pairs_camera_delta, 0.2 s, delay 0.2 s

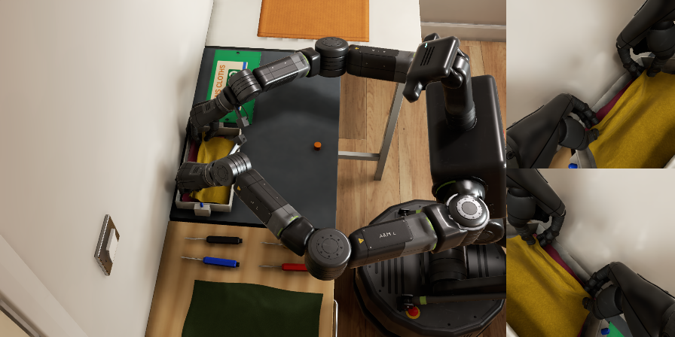R -143 -87 1695, -11 57 82, -98 7 -18, 5, tips 15 37 124, 24 56 126, 6 58 125, -10 40 61, -21 40 55. L -160 49 1606, -10 50 86, 93 36 -10, 5, tips 16 -37 124, 24 -57 126, 6 -57 125, -10 -40 62, -22 -40 55. Base. Camera 1399, -4 -55 -84

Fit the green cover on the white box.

R: position x=+6 y=-13 z=-21 rotation rx=+0.4 ry=+0.3 rz=-0.3 grip=+12 thumb thumb_x=+0 thumb_y=-5 thumb_z=+0 index index_x=-1 index_y=+7 index_z=-1 middle middle_x=+0 middle_y=+5 middle_z=+1 ring ring_x=+0 ring_y=+0 ring_z=+4 little little_x=+0 little_y=+0 little_z=+4 | L: position x=+6 y=-12 z=-20 rotation rx=-0.6 ry=+0.5 rz=-0.3 grip=+12 thumb thumb_x=-1 thumb_y=+7 thumb_z=+0 index index_x=-1 index_y=-6 index_z=+0 middle middle_x=+0 middle_y=-5 middle_z=+0 ring ring_x=+0 ring_y=+0 ring_z=+3 little little_x=+0 little_y=+0 little_z=+3 | base forward=+0 left=+0 turn_left=+0.0
